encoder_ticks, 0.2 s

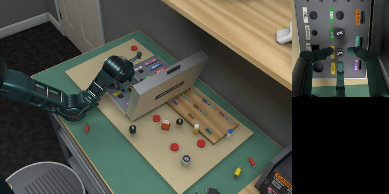R joints 33 40 106 53 -112 124, 548 -181 952, 33 -4 -94, -57 -80 -16, 39, tips 0 -28 152, 24 14 153, -24 14 152. Torso joints 567. Base. Camera -47 -887 1900, 47 48 -75, 73 -69 1
2422,2500,3259,2652,775,3460,39,0,-28,152,24,14,153,-24,14,152,567,0,0,2048

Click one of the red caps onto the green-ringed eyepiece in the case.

2399,2505,3254,2642,796,3487,35,0,-25,152,20,12,152,-21,12,151,567,0,0,2048
